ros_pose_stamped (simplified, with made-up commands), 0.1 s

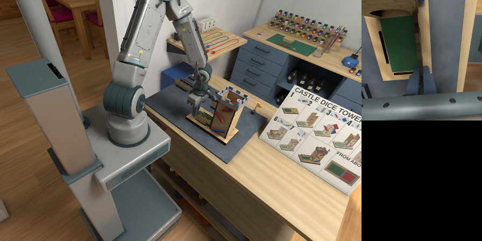R 418 -33 78, 0 0 -100, -99 -11 0, 5. Base. Camera -187 -489 754, 52 48 -71, 73 -67 9
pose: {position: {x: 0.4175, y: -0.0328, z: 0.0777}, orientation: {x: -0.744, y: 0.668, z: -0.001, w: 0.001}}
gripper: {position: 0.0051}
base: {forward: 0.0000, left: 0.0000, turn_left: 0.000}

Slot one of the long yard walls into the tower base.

pose: {position: {x: 0.4181, y: -0.0358, z: 0.0728}, orientation: {x: -0.744, y: 0.668, z: -0.001, w: 0.001}}
gripper: {position: 0.0003}
base: {forward: 0.0001, left: 0.0000, turn_left: 0.000}
